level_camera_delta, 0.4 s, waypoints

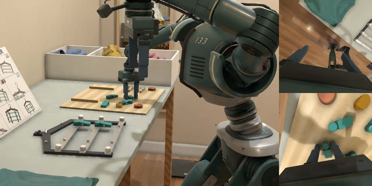R -30 533 2020, 0 100 0, -87 0 -49, 39. L 0 210 1069, 0 100 0, -20 0 98, 110. Base. Camera 556, 0 25 97, 100 -2 0

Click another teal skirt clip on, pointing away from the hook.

R500500500500500500474 L500500500 B500500500
